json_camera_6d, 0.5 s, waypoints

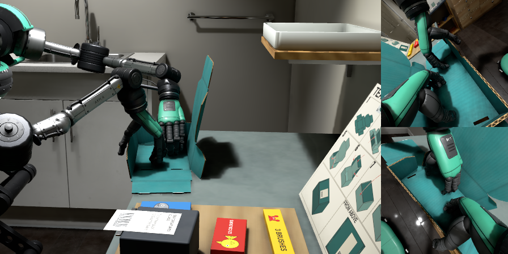R -141 73 1302, -36 90 25, 88 23 42, 74, tips 15 2 124, 21 91 125, 4 91 125, -13 92 121, -28 93 108. L -73 58 1412, 0 96 29, -9 -29 95, 69, tips 15 -4 125, 21 -89 125, 4 -88 125, -13 -90 121, -27 -91 109. Base. Camera 1245, 1 -97 -26
{"right": {"position": [-0.141, 0.073, 1.302], "rotation": [-0.319, -0.367, 0.874, 0.877, 0.234, 0.419], "gripper": 0.074, "thumb": [0.015, 0.002, 0.124], "index": [0.021, 0.091, 0.125], "middle": [0.004, 0.091, 0.125], "ring": [-0.013, 0.092, 0.121], "little": [-0.028, 0.093, 0.108]}, "left": {"position": [-0.073, 0.058, 1.412], "rotation": [-0.996, 0.024, -0.086, -0.089, -0.291, 0.953], "gripper": 0.069, "thumb": [0.015, -0.004, 0.125], "index": [0.021, -0.089, 0.125], "middle": [0.004, -0.088, 0.125], "ring": [-0.013, -0.090, 0.121], "little": [-0.027, -0.091, 0.109]}, "base": [0.000, 0.000, 0.000]}

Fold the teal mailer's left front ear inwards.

{"right": {"position": [-0.148, 0.091, 1.305], "rotation": [-0.314, -0.379, 0.870, 0.851, 0.293, 0.435], "gripper": 0.080, "thumb": [0.015, 0.003, 0.124], "index": [0.021, 0.092, 0.125], "middle": [0.004, 0.103, 0.128], "ring": [-0.013, 0.092, 0.121], "little": [-0.028, 0.093, 0.108]}, "left": {"position": [-0.072, 0.074, 1.417], "rotation": [-0.996, 0.020, -0.088, -0.089, -0.300, 0.950], "gripper": 0.071, "thumb": [0.015, -0.004, 0.125], "index": [0.021, -0.089, 0.125], "middle": [0.004, -0.091, 0.126], "ring": [-0.013, -0.090, 0.122], "little": [-0.027, -0.092, 0.109]}, "base": [0.000, 0.000, 0.000]}
